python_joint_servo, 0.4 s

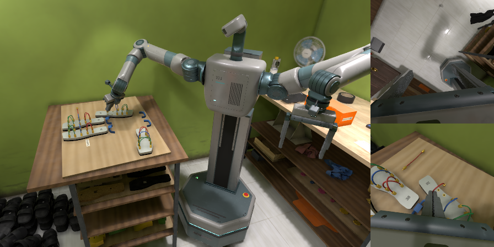R joints 69 111 -97 123 49 -83 126, 217 -768 80, -14 -59 -80, -97 24 0, 2. L joints -21 128 28 117 122 -76 39, 472 380 319, 0 0 -100, 0 -100 0, 128. Torso joints 684. Base. Camera 1315 276 833, -79 -34 -51, -42 91 4
right.servo_j([1.203, 1.942, -1.688, 2.140, 0.850, -1.457, 2.204])
right.gripper.move(0.002)
left.servo_j([-0.373, 2.227, 0.483, 2.048, 2.129, -1.324, 0.688])
left.gripper.move(0.128)
torso.move(0.684)
base.move(0.000, 0.000, 0.000)

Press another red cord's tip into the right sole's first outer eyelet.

right.servo_j([1.202, 1.937, -1.694, 2.139, 0.847, -1.453, 2.211])
right.gripper.move(0.000)
left.servo_j([-0.374, 2.227, 0.483, 2.047, 2.129, -1.324, 0.688])
